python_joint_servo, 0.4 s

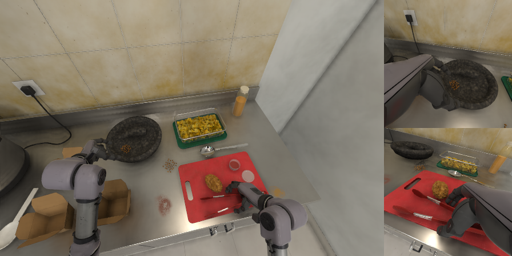R joints -6 1 128 28 -87 4, 405 -167 30, -10 41 -91, 98 22 0, 63, tips 15 8 124, 24 86 125, 5 86 125, -11 40 66, -27 38 59. L joints 14 14 119 6 -85 61, 560 321 163, 40 -41 -82, -71 -70 0, 46, tips 15 -5 124, 24 -87 126, 5 -44 74, -11 -40 66, -27 -38 59. Torso joints 460. Base. Head 0 52. Camera 236 0 717, 62 0 -78, 0 -100 0
right.servo_j([-0.113, 0.023, 2.241, 0.497, -1.515, 0.068])
right.gripper.move(0.063)
right.move_thumb(0.015, 0.008, 0.124)
right.move_index(0.024, 0.086, 0.125)
right.move_middle(0.005, 0.086, 0.125)
right.move_ring(-0.011, 0.040, 0.066)
right.move_little(-0.027, 0.038, 0.059)
left.servo_j([0.252, 0.240, 2.082, 0.104, -1.480, 1.073])
left.gripper.move(0.046)
left.move_thumb(0.015, -0.005, 0.124)
left.move_index(0.024, -0.087, 0.126)
left.move_middle(0.005, -0.044, 0.074)
left.move_ring(-0.011, -0.040, 0.066)
left.move_little(-0.027, -0.038, 0.059)
torso.move(0.460)
base.move(0.000, 0.000, 0.000)
head.move(0.000, 0.900)

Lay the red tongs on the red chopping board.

right.servo_j([-0.029, 0.148, 2.373, 0.603, -1.646, 0.261])
right.gripper.move(0.062)
left.servo_j([0.252, 0.236, 2.082, 0.102, -1.481, 1.072])
left.move_index(0.024, -0.088, 0.126)
